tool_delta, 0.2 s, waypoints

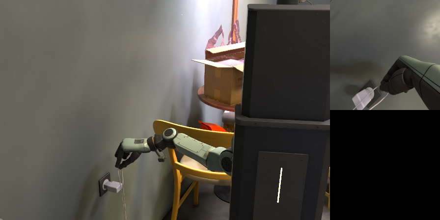R -204 858 1563, -54 83 11, -84 -54 -4, 0, tips 20 48 150, 22 62 150, 8 54 78, -13 51 70. Camera 1539, 0 36 93, 100 1 0

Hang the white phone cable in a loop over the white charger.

R535518514500499500500t500511497i501491497m500500499r500501499
